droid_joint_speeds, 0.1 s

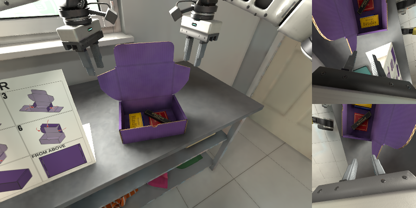R joints 105 30 -85 64 -82 104 -79, 549 -205 252, 2 4 -100, 91 41 4, 39. L joints 110 19 -95 63 -73 97 -66, 541 109 250, 3 -4 -100, -94 35 -4, 40. Torso joints 299. Base. Head -9 40. Camera 124 -13 432, 76 -12 -64, -16 -99 0

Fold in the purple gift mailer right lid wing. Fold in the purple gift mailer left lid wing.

[-0.08, -0.61, -0.10, -1.25, -0.07, 0.00, 0.32, 0.67, -0.17, -0.48, -0.09, -1.06, 0.04, 0.07, 0.53, 0.67, 0.000, 0.000, 0.000, 0.00, 0.00, 0.00]
